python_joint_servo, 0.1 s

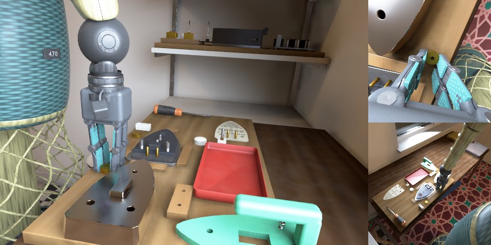R joints 144 5 7 136 -42 -12 125, 513 -190 38, 1 0 -100, -99 -17 0, 22. Torso joints 547. Camera 798 -593 280, -29 90 -31, 94 32 5
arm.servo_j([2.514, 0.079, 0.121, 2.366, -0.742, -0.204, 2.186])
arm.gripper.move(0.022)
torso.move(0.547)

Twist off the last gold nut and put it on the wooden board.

arm.servo_j([2.509, 0.077, 0.119, 2.365, -0.743, -0.198, 2.186])
arm.gripper.move(0.035)
